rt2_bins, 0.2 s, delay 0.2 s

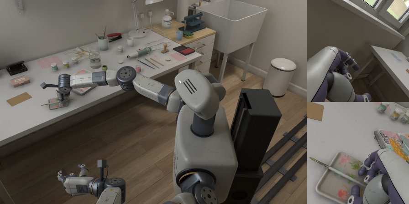R 781 -458 7, 19 8 -98, 43 -90 1, 11, tips 18 28 107, 17 66 108, 7 43 73, -10 41 63, -21 39 59. L 520 67 111, 52 -80 -32, -85 -53 -5, 34, tips 15 -13 124, 15 -80 125, 6 -44 75, -10 -40 66, -22 -39 60. Base. Camera 179 624 886, 5 -79 -61, -100 -7 1

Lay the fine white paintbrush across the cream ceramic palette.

0 124 130 150 128 128 128 225 128 128 128 128 128 128 128 128 128 128 127 129 128 128 128 128 128 128 128 128 128 164 128 128 128 128 128 128 128 128 128 128 128 128 128 128 128 128 128 128
